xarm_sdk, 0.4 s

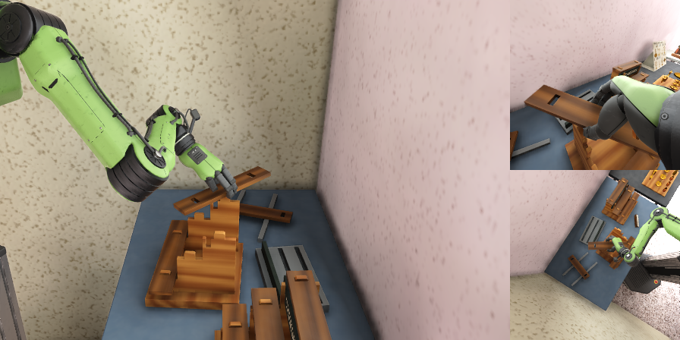R 314 -472 240, 37 -27 -89, -51 -86 5, 48, tips 15 14 124, 24 77 125, 6 77 125, -10 43 56. Base. Camera -641 -887 800, 85 30 -44, 35 -94 4
arm.set_servo_cartesian([313.9, -472.0, 240.4, 176.9, -27.0, -29.5])
arm.set_gripper_position(425)
arm.move_thumb(15.1, 14.1, 124.5)
arm.move_index(23.7, 77.1, 125.4)
arm.move_middle(6.0, 77.2, 125.1)
arm.move_ring(-10.0, 42.9, 55.9)
base.move(0.0, 0.0, 0.0)

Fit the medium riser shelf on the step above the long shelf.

arm.set_servo_cartesian([313.9, -471.8, 240.8, 177.0, -27.1, -29.5])
arm.set_gripper_position(297)
arm.move_thumb(17.2, 42.9, 118.3)
arm.move_index(22.4, 62.9, 123.3)
arm.move_middle(5.4, 63.0, 121.5)
arm.move_ring(-9.9, 42.9, 55.8)
base.move(-84.4, 2.0, -3.0)
